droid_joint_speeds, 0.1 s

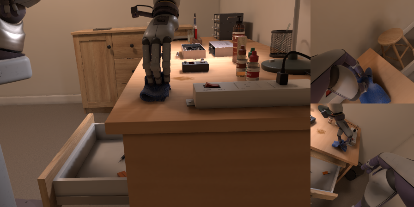R joints -44 37 108 -58 20 55, 477 137 960, 0 0 -100, 80 60 0, 106, tips 16 -12 136, 28 115 137, 6 116 138, -18 116 134. L joints 27 51 55 28 54 -87, 606 446 792, 6 -7 -100, -74 67 -9, 4, tips 17 -45 134, 24 -65 137, 5 -66 137, -13 -62 134. Camera 1140 126 942, -81 48 -32, 52 85 -5

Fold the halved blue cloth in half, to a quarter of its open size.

[0.00, 0.00, 0.00, 0.00, 0.00, 0.00, 0.00, 0.000, 0.000, 0.000, 0.000, 0.000, 0.000, 0.000, 0.000, 0.000, 0.000, 0.000, 0.000, 0.19, -0.11, 0.06, 0.73, 0.13, -0.61, 1.00, 0.000, 0.000, 0.000, 0.000, 0.000, 0.000, 0.000, 0.000, 0.000, 0.000, 0.000, 0.000]
